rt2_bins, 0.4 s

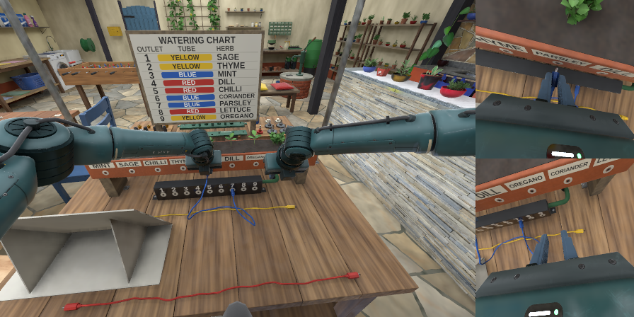R 576 -127 191, 51 5 -86, 9 -100 0, 25. L 655 112 143, 50 4 -86, 10 -100 0, 13. Base. Head 0 35. Camera 117 0 581, 82 0 -58, 0 -100 0

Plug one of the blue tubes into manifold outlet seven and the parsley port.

0 128 128 128 128 128 128 196 137 129 128 128 128 128 255 128 128 128 128 128
